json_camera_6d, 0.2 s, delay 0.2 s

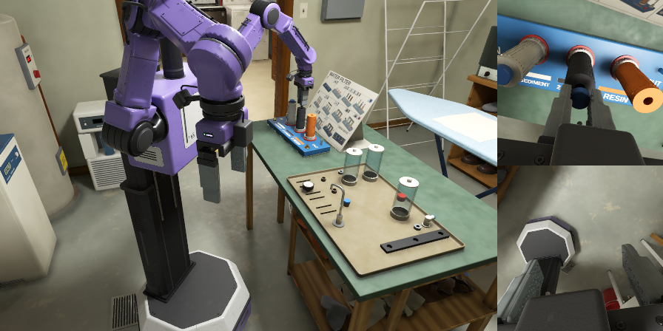R -40 24 583, 1 86 51, -40 47 -78, 94. L 256 -305 1567, 1 86 52, 40 47 -79, 22. Base. Camera 736, -1 -86 -51
{"right": {"position": [-0.040, 0.024, 0.583], "rotation": [0.916, 0.200, -0.347, -0.401, 0.474, -0.784], "gripper": 0.094}, "left": {"position": [0.256, -0.305, 1.567], "rotation": [0.919, -0.211, 0.334, 0.395, 0.471, -0.789], "gripper": 0.022}, "base": [0.000, 0.000, 0.000]}

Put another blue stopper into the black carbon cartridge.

{"right": {"position": [-0.040, 0.024, 0.583], "rotation": [0.916, 0.200, -0.347, -0.400, 0.474, -0.784], "gripper": 0.094}, "left": {"position": [0.256, -0.295, 1.573], "rotation": [0.918, -0.212, 0.334, 0.395, 0.470, -0.789], "gripper": 0.000}, "base": [0.000, 0.000, -0.001]}
